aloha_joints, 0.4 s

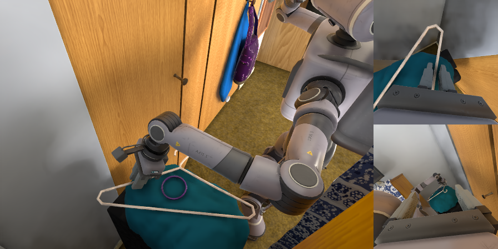R joints 82 31 -30 135 -95 58 54, 271 -1 1371, 20 98 -7, 91 -21 -35, 94. L joints 43 97 -41 94 76 -77 -127, 383 639 1048, 24 32 -91, 78 -62 -1, 19. Torso joints 422. Camera 126 854 1642, 32 -59 -74, -85 -53 5
[0.752, 1.691, -0.721, 1.638, 1.325, -1.349, -2.223, 0.20, 1.435, 0.538, -0.522, 2.355, -1.661, 1.004, 0.937, 1.00, 0.422]

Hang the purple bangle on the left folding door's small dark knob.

[0.761, 1.688, -0.702, 1.634, 1.326, -1.376, -2.233, 0.20, 1.435, 0.539, -0.521, 2.355, -1.661, 1.004, 0.937, 1.00, 0.422]
